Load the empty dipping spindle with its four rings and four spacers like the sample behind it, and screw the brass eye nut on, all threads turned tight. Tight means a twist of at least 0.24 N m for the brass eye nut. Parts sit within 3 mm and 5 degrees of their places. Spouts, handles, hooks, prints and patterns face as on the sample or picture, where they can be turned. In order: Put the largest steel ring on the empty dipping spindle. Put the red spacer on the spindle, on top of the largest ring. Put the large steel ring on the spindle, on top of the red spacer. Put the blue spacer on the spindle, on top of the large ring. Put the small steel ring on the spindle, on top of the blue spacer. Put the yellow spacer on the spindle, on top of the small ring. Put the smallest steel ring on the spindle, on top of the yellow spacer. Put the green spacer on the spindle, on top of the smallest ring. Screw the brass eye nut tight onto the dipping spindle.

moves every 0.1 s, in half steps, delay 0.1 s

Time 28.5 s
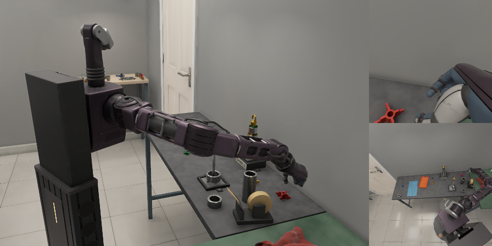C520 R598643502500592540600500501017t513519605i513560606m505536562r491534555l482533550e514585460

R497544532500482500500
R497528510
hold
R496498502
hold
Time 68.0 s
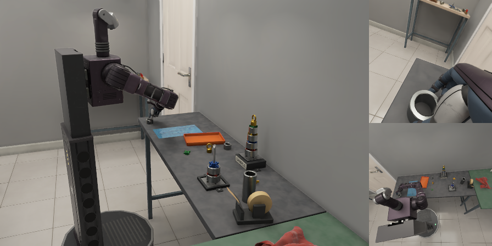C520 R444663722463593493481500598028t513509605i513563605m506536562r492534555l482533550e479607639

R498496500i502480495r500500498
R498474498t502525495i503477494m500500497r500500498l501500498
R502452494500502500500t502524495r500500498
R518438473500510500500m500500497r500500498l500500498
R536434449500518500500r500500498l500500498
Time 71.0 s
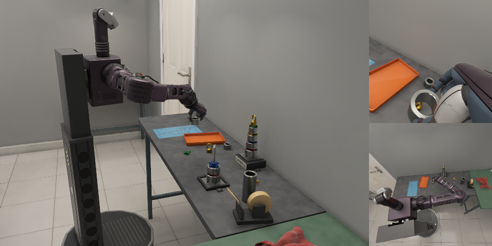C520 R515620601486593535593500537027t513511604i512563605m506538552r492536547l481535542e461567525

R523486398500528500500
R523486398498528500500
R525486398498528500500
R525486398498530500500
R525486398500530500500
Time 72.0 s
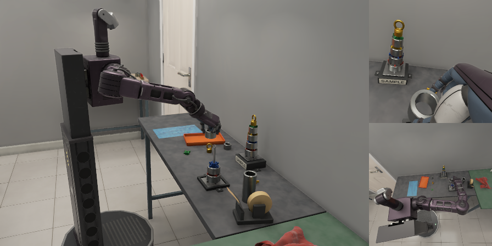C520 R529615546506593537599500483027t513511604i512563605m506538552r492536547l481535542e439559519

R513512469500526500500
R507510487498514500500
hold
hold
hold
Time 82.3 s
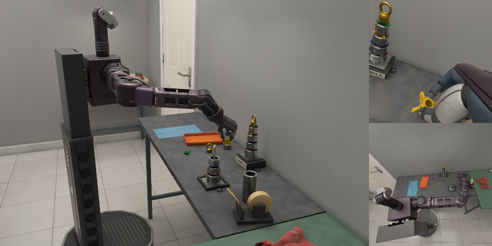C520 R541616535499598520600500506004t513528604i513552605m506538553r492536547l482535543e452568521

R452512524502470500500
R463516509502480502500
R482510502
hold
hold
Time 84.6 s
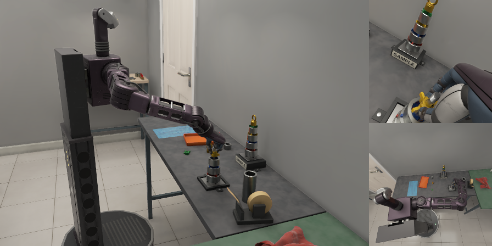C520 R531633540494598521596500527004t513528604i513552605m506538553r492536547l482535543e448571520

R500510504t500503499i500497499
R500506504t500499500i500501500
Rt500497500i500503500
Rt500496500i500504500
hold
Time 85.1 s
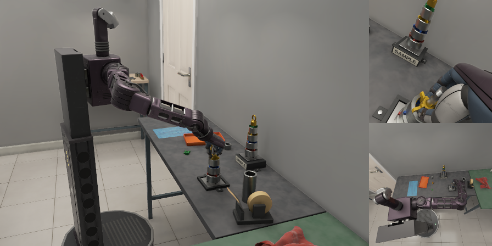C520 R531636541494598521596500527007t512526604i513554605m506538553r492536547l482535543e449571521

Rt500496500m500499503r500499502l500499502
R500494502i500501500m500500505r500499503l500499503
R500474496i500501500m500500505
R503450490t501493500i500507500m500500505r500499505l501498503
R502424494t500487500i499513500m500500504
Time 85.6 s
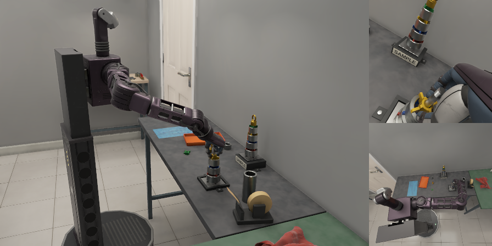C520 R531634540494598521596500527013t512521604i513557605m506537557r492535550l482534546e449571520

R501414508500502500500i500511500m500500504r500499504l501499502
R496444550502506500500r500500502
R490484590504510500500l500500501e496494498
R491508608504510500500r500500501
R495518612504510500500
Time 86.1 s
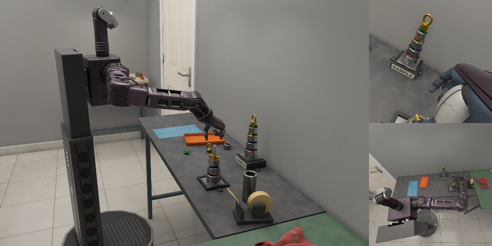C520 R530620548495597522597500523032t512509604i513570605m506537562r492534555l482532549e446568520

R503524613506512501500l500501501
R509526611506512501500
R517526608506510502500
R523528606506510501500
R529532605504512500500
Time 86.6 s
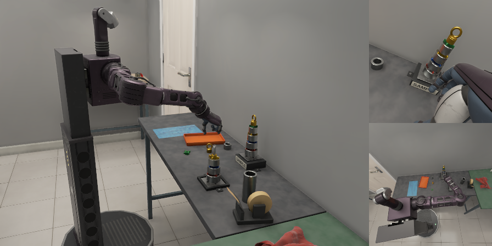C520 R532626577497596526599500513033t512508604i513570605m506537562r492534556l482533550e458568524

R536532599504512500500
R544532596504512500500
R550534593504510500500
R555536589504510498500
R557536585504510498500e570522578
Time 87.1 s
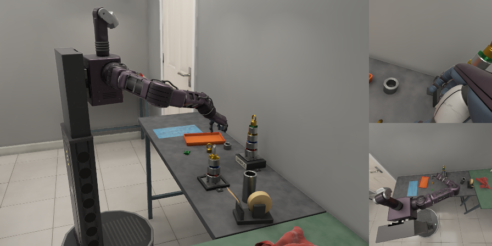C520 R542635604498595530600501503033t512508604i513570605m506537562r492534556l482533550e480574538

R556540577504510498500e560524579
R551544564504510498500
R531552541504508500500
R512550519502506500500
R502530504500504498500
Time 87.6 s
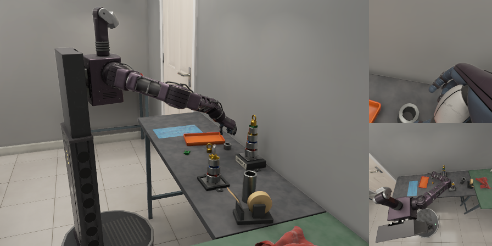C520 R556647623501594534600501495033t512508604i513570605m506537562r492534556l482533550e494581558

hold
hold
hold
hold
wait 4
R497514508
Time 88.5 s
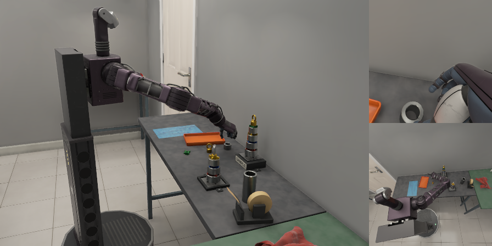C520 R556651623502594534600500494033t512508604i513570605m506537562r492534556l482533550e494584559

R499530514
R499542516
R499544514t501506500i500495500
R497536508
R498522502i500495500
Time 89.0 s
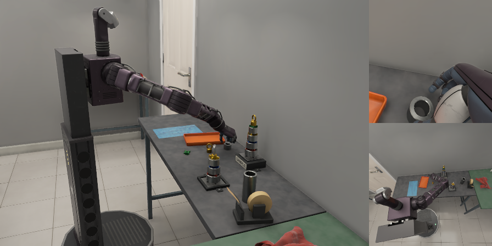C520 R556659626502594534600500494031t512509604i513569605m506537562r492534556l482533550e495588563

R498510500t500504500i500495500
R498506502i500495500
Rt500499500i500496500
Rt500507499i501493499m500500499r500500499
Rt501516498i502486497m500500497r500500498l500500498
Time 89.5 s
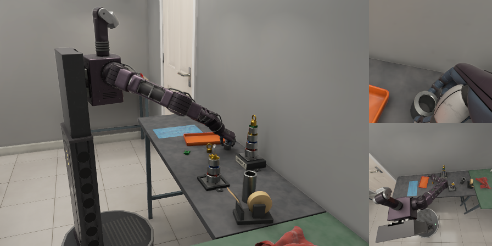C520 R556662626502594534600500494024t513514604i513563605m506537562r492534556l482533550e495590565

Rt501524495i502480495r500500497l501500498
R498498500m500500497
Rt501523494i502478494m500500497r500500498l501500498
R498494500t502522494r500500498
R498474500m500500497r500500498l500500498
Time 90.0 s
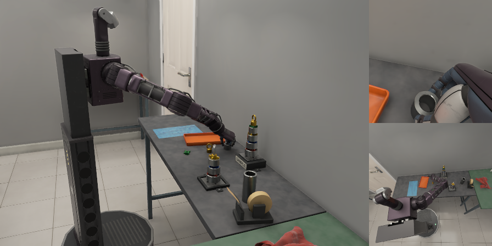C520 R556662626502594534600500494020t512516604i512562605m506537558r492534553l483533548e495590565

R496448496e502470482
R490426475500496500500m500500498r500500498l500500498e492452457
R482416448502490500500m500500498r500500498e476444432
R476422426500486500500
R473432411500484500500
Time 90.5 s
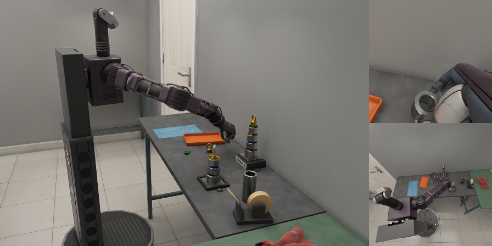C520 R555649621501594534600500497020t513517604i512562605m506537555r492533550l482533545e493582556

R472440407500484500500i504477493m500501499r500501499l500501499
R470442407500482500500
R470444405500482500500
R470448403500482500500
R470450401500482500500r499501499l500501499
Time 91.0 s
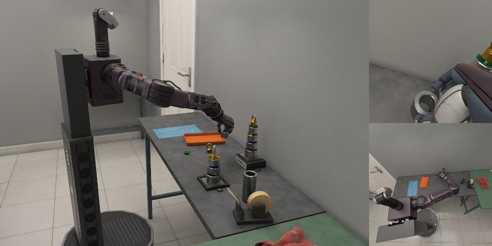C520 R548633596496594534599500512021t513517604i513562605m506538553r492534548l482534544e477572536

R470452401500482500500
R470454401500482500500
R470458403500482502500
R470460401500482500500r500501499
R468464401500482500500
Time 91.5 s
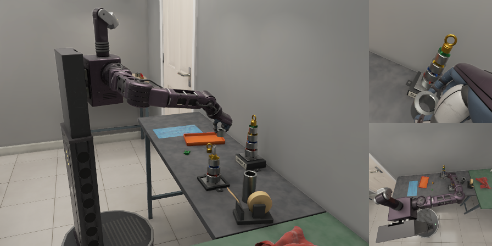C520 R540621569491594533596500527021t513517604i513562605m506538553r491535548l482535543e460570525

R470470403500482500500
R472478409500484500500
R476496426498486500500
R482512446498488500500
R492512471
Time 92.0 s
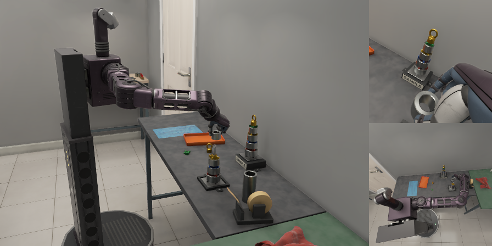C520 R532615544486594532591499541021t513517604i513562605m506538553r491536547l482535543e452570521

hold
hold
hold
hold
hold
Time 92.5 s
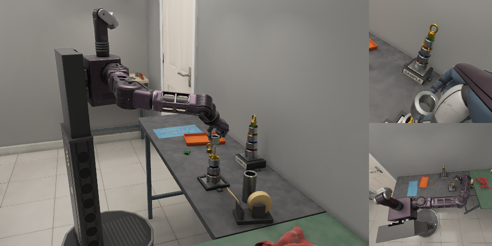C520 R531617540485594531590500544021t513517604i513562605m506538553r491536547l482535543e452570521

R500500504
hold
hold
hold
R500526504
R498552504
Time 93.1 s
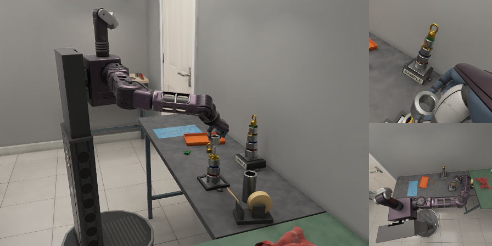C520 R531617540486594531590499544021t513517604i513562605m506538553r491536547l482535543e452570521

R498558502
R500548502
R500534502
R500520504t502517496i502483496
R498510504t501506499i501494499
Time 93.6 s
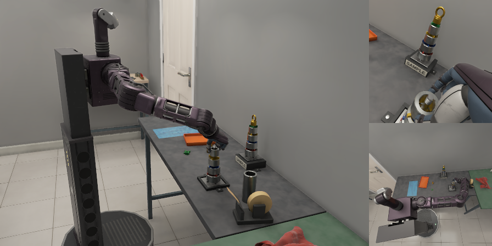C520 R531630540485594531590500544021t513517604i513562605m506538553r491536547l482535543e454572522

R498504502t500499500i500501500
Rt500497500i500503500
R500500502t500495500i500505500
Rt500494500i500505500m500499504r500500503l500499503
Rt500496500i500503500m500500505r500499503
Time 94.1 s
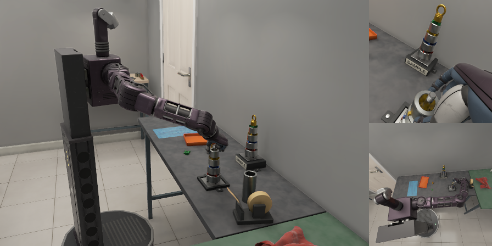C520 R531632540485594531590500544027t513512604i513567605m506538553r491536547l482535543e455572522

R500496502t500499500m500500505r500498506l500498505
R502474496m500500505r500500503l500500503
R505450488500498500500t500506500i500495500m499499505r500499505l501499504
R507424487500496500500
R504414498498492500500t500505500i500495500
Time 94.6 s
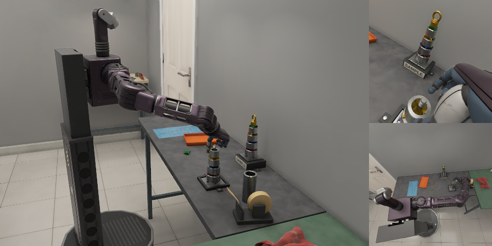C520 R532625538485594531589500545026t513513604i513566605m505537562r492534554l482533549e455571522

R487446541496482498500t500504500i500495500e494502499
R469492584494470496500t500501500i500498500
R463518601494466496500t501508499i501491499m500500499r500500499l500501499
R461530605494466496500t500503499i500496499r500501500l500501500
R461534605494466496500t501511498i501488497m500500498r500501498l500500499
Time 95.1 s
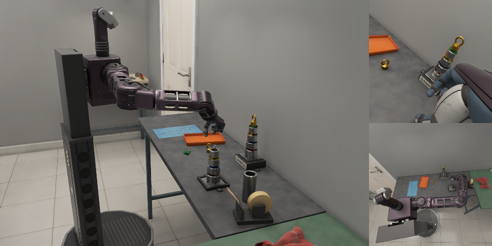C520 R527618554482596523578499563015t513520604i514558605m505537562r492534555l482533549e452571522

R461538603494468496500t499498501i499503501m500500501r500500501l500500501
R461540601496468496500i499505501
R461542601496468496500
R461544601497470494500
R462546599497470494500t500499500
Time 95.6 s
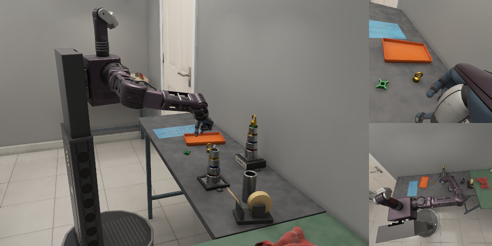C520 R516629580481597512555500583016t512519605i513560605m505537563r492534556l482533550e456570523

R464548595499470494500
R464552595499470494500
R467556586497474494500
R470560574496474496500
R480558544498478496500
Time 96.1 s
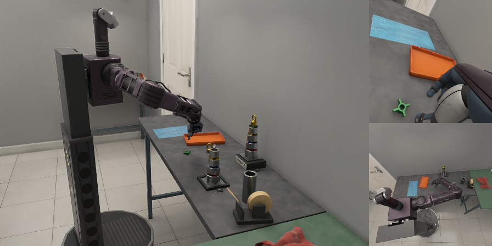C520 R507643604485599505531500595017t512519605i513560605m505537563r492534556l482533550e470572531

R490552519500484496500
R496532506500492496500
hold
hold
R498498502500500500500
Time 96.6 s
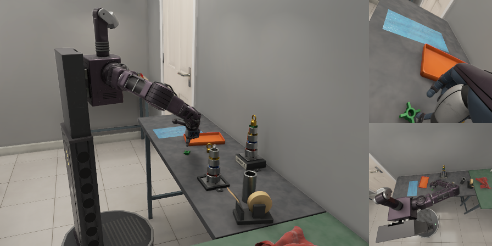C520 R505652608487599503521500598017t512519605i513560605m505537563r492534556l482533550e477575536

hold
R500502500
R498516502e509498507
R494532503
R494542503
R494548501t500506500i500496500
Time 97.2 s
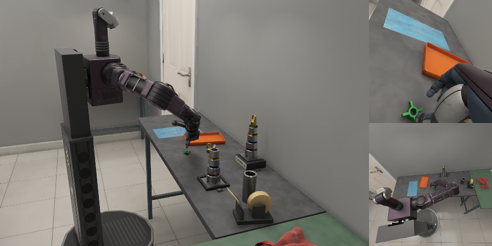C520 R505654608487599503521500598017t512519605i513560605m505537563r492534556l482533550e479575538

R496536502
R496522502t500506500i500496500
R498510502t500505500i500496500
R498506502t500505500i500496500
Rt500505500i500495500
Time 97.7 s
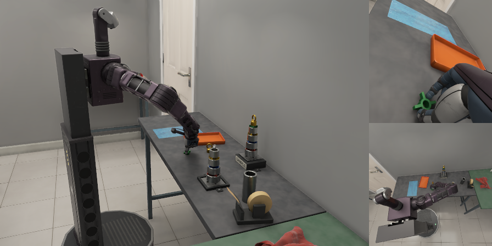C520 R504664608486599503521500598008t513525605i513556605m505537563r492534556l482533550e481578540

Rt500503499i500497499
R500500502t501508497i501492497m500500498r500500498l500500498
Rt501514495i502487495m500500497
Rt501514495i502486496r500500497l501500498
R498498502t501514495m500500497l501501498
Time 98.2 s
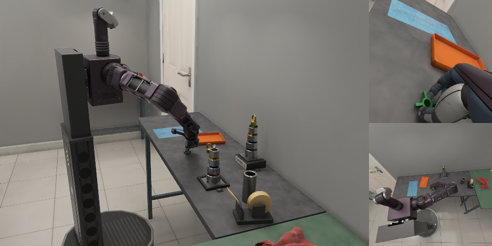C520 R504665608487599503521500598005t513528604i513553605m505537561r492534554l482533549e482579541

Rr500500498
R498494502t501511496i502488496m500500497r500500498l500500498
R498474502t500506498i501492497r500500498l500500498
R500450498t500505499i500494498m500500497r500500498
R508428479500506500500r500501498l500500498
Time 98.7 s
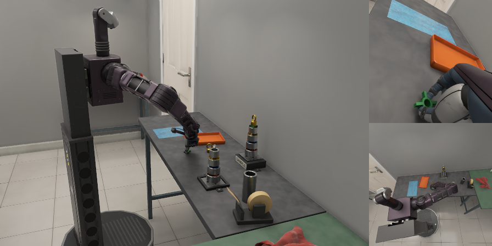C520 R504662608487599503521500598005t513528604i513553605m505537557r492534551l482534546e481578540

R516418457500514500500i501495499l500501498
R521420438500520500500t501508498i501494499
R526428424500524502500t501509497i501492498m500501499r500501499
R531434418500526502500t501510497i501490497m500501498
R535438417500526500500t501511496i502488496r500501498e438496471
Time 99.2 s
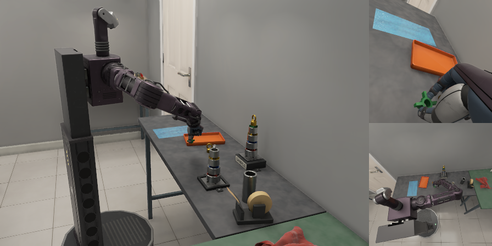C520 R509643595487599505535500594005t513528604i513554605m505537555r492535549l482535544e467571528

R535442417498526500500t501512496i502487496l500500499e446502475
R533444414498528500500t501513495i502486495
R534448411500528500500
R536450411500528500500
R538454411498528500500
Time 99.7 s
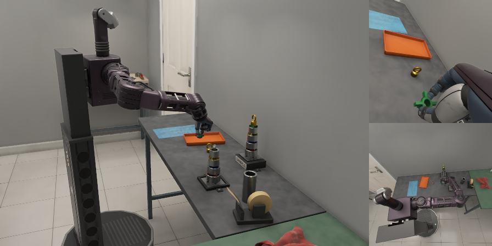C520 R519627572489599508557499582004t513528604i513553605m505538553r492536547l482535543e453571522

R538458409498528500500
R536464411500526500500
R533474414500526500500
R528494430498522500500
R520512450498516500500e512508505
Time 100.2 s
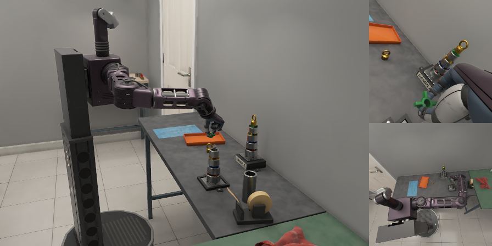C520 R528617547491599512576499565005t513528604i513553605m505538553r492536547l482535543e450570521

R512514475498508500500
Rt500509497i501491497
Rt500505499i501495499
Rr500500501l500500501
Rm500500501
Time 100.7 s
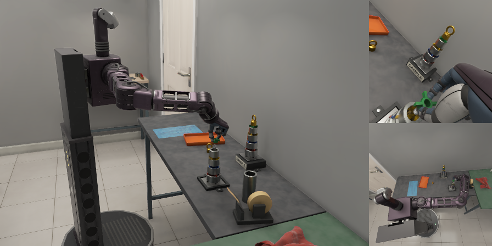C520 R531619540492599511580500559005t512528604i513553605m505538553r492536547l482535543e452571521

R498502502500490500500i501494498
R498504502500478500500
R500504504500470500500
R500504504500470500500
R500510504500478500500
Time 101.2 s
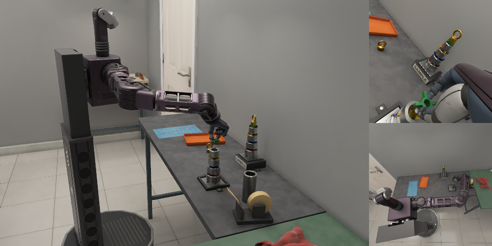C520 R531619540490599510572500570006t512527604i513553605m505538554r492536548l481535544e455571522

R498518502
R498520500
R498518502500500500500
R500516502
R500516502
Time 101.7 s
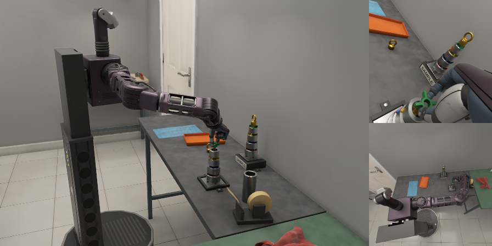C520 R531624540489599509565500576006t512527604i513553605m505538554r492536548l481535544e458571524

R500516502
R498516502t500505499i500496499
R498510502t500502500i500499500
R500506502t500499500i500501500
Rt500496500i500503500
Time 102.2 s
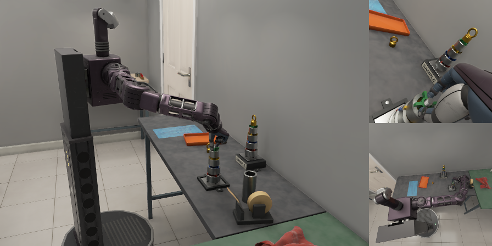C520 R531628540490599509565500576006t512527604i513554605m505538554r492536548l481535544e458571524

Rt500495500i500503500
Rt500496500
hold
R498504502t499496501i500503500
R498502502t500489501i500508500m500500501r500500501l500500501
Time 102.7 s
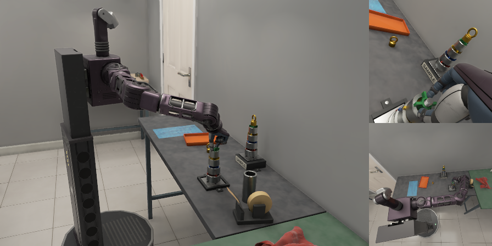C520 R531628540490599509565500576009t513526604i513556605m505538554r492536548l481535544e459571524

R500490502t500483500i500513500m500499504l500499503
R502472500t500482500i500509500m500500505r500497503
R502450498t500493500i500502500m500500505r500497504l501499504
R502440498t500501500m500499504l501499503
R504446500t500504500m500499503
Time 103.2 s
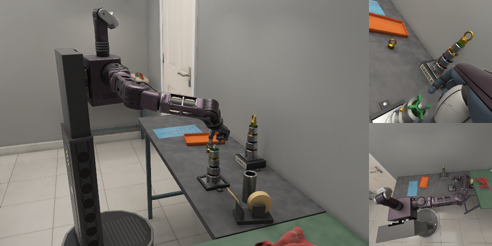C520 R532622539489599509565500576031t512509604i513567605m505537559r492533551l482534547e458571524

R504460500r500500501l500500501
R502478500r500500501l500500501
hold
Rr500501501
hold
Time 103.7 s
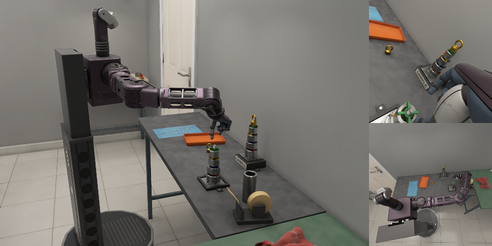C520 R532614539489599509565500576026t513513604i513566605m505536562r492533554l482533550e458570524

hold
Rt500498501i500503501m500500504r500500501
Rt500491501i501511501m499501517r500499512l501498505
Rt500483500i503517500m498524537r498508534l501500521
Rt500481498i504516499m499546537r497537545l497520538
Rt500485498i502510499m499544523r497552534l492548533
Ri502507499m500530507r499543513l494548516
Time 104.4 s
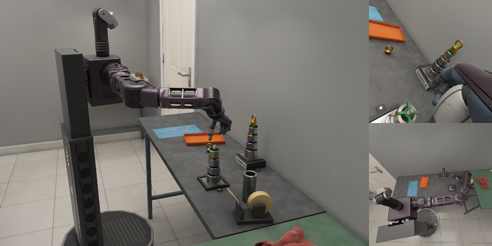C520 R532614539489599509565500576060t512497605i516582606m504557599r490542590l483534573e458570524

Rm500515500r501525500l497531499
Rr501511498l501513495
Rl500508496 B500499500
B498492502
B495481505
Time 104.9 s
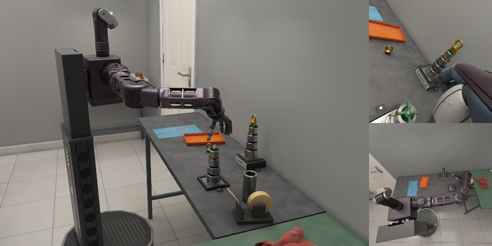C520 R532614539489599509565500576081t512489603i517588605m503589605r490589602l477585587e458570524

B492472507
B492472507
B495481505
hold
hold
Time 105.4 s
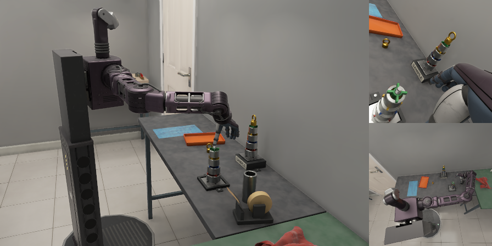C520 R538615528489599510563499578081t512489603i518588605m503590605r490590602l476588586e464570513

hold
hold
hold
hold
hold
